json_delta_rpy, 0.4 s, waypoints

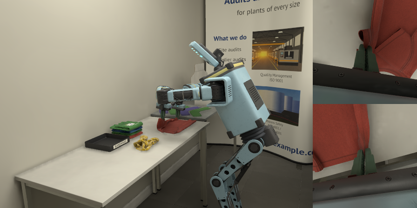R 544 -174 33, 14 1 -99, 99 1 14, 5. L 556 72 85, 14 0 -99, -99 1 -14, 4. Base. Camera -475 1923 616, 50 -85 -19, -87 -50 -4

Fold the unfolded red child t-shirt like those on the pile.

{"right": {"position": {"x": -9.5, "y": -0.5, "z": 2.8}, "rotation": {"roll": 0.2, "pitch": -3.5, "yaw": -0.1}, "grip": 0.05}, "left": {"position": {"x": -42.2, "y": 0.9, "z": 4.7}, "rotation": {"roll": 0.1, "pitch": -3.1, "yaw": 0.0}, "grip": 0.05}, "base": {"forward": 0.1, "left": 0.3, "turn_left": 0.0}}
